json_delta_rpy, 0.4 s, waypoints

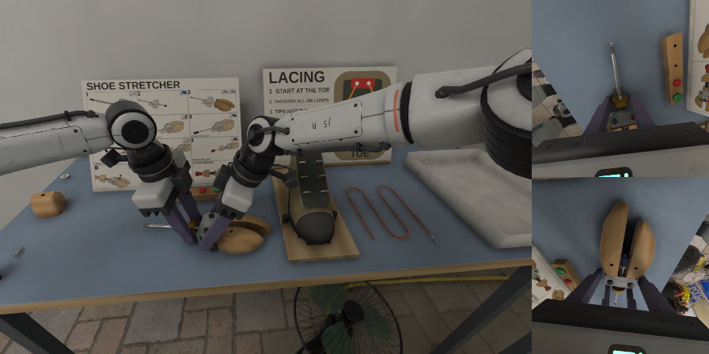R 512 154 29, 0 50 -87, -100 -2 -1, 84. L 510 197 27, 12 -15 -98, 99 2 12, 43. Base. Head 4 36. Camera 158 7 425, 81 6 -58, 8 -100 0

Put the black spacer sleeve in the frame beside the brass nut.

{"right": {"position": {"x": -0.4, "y": 0.1, "z": 25.0}, "rotation": {"roll": -0.1, "pitch": 0.6, "yaw": 0.1}, "grip": 0.65}, "left": {"position": {"x": 0.7, "y": -0.4, "z": 0.8}, "rotation": {"roll": 0.1, "pitch": -0.7, "yaw": -0.3}, "grip": 0.38}}
